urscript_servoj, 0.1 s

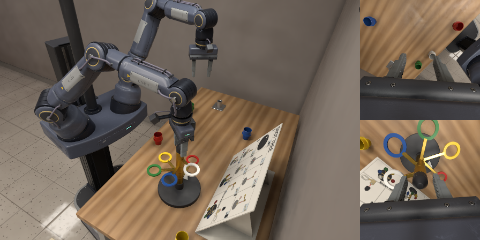R joints -45 61 -48 53 22 84 128, 576 -3 238, 0 0 -100, -89 46 0, 50. L joints 31 10 40 83 -26 92 -36, 422 301 358, 0 0 -100, -70 -71 0, 54. Torso joints 580. Base. Camera 956 -454 816, -51 60 -61, 75 66 2
servoj([-0.7840, 1.0638, -0.8457, 0.9206, 0.3782, 1.4604, 2.2379]) # right
rq_move(139) # right
servoj([0.5453, 0.1763, 0.6945, 1.4568, -0.4593, 1.5991, -0.6342]) # left
rq_move(130) # left
set_torso([0.580])
set_base([0.000, 0.000, 0.0000])

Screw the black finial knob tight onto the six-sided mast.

servoj([-0.7857, 1.0639, -0.8463, 0.9215, 0.3772, 1.4595, 2.2384]) # right
rq_move(131) # right
set_base([0.000, 0.000, 0.0003])
